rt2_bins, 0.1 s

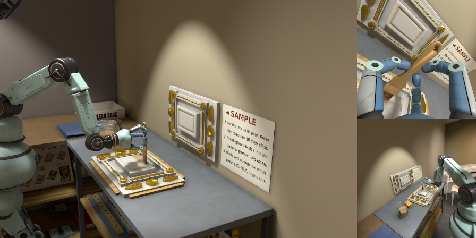R 563 -341 187, 100 1 -2, 1 -98 18, 21, tips 0 -22 132, 14 12 131, -14 8 130. Base. Camera -118 -1899 755, 46 84 -27, 88 -48 1

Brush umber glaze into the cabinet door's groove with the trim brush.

0 128 122 128 128 128 128 243 128 128 128 128 128 128 128 128 128 128 128 128
